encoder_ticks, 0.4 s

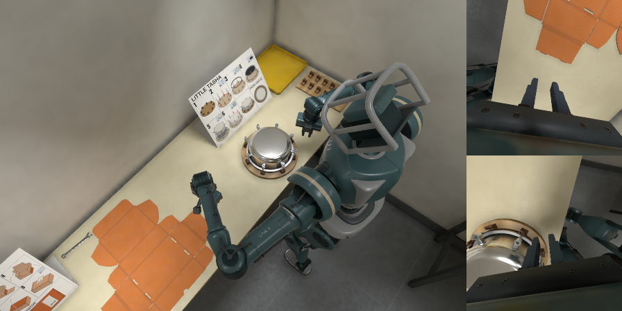R joints 57 37 -73 127 66 -102 142, 322 -110 117, 0 0 -100, -86 -51 0, 18. L joints 78 92 -85 115 87 -84 131, 339 441 165, 0 1 -100, 95 30 0, 26. Torso joints 474. Base. Camera -118 605 1381, 40 -27 -88, -65 -76 -6
2695,2469,1215,3491,2803,889,3669,18,2939,3097,1077,3361,3038,1095,3540,26,474,0,0,2048

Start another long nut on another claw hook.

2687,2724,1242,3484,2852,1008,3309,18,2939,3096,1077,3361,3037,1095,3540,26,473,0,0,2048
